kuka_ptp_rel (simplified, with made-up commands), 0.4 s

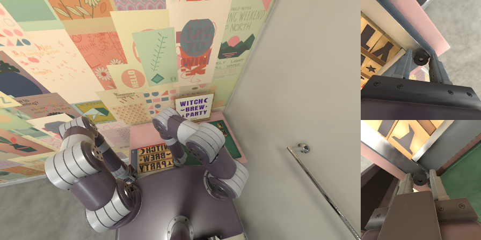R joints -39 46 44 109 0 -20 -14, 228 -53 41, 0 0 -100, 80 -60 0, 38. L joints 24 40 56 108 0 -24 14, 226 262 42, 0 0 -100, -61 80 0, 38. Torso joints 883. Base. Head -12 54. Camera 13 -13 899, 57 -12 -81, -20 -98 0

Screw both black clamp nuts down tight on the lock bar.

R: PTP_REL {A1 -0.09, A2 -0.40, A3 0.52, A4 -0.24, A5 0.06, A6 0.09, A7 -47.65}
L: PTP_REL {A1 -0.14, A2 -0.20, A3 0.25, A4 -0.07, A5 0.05, A6 -0.23, A7 47.50}
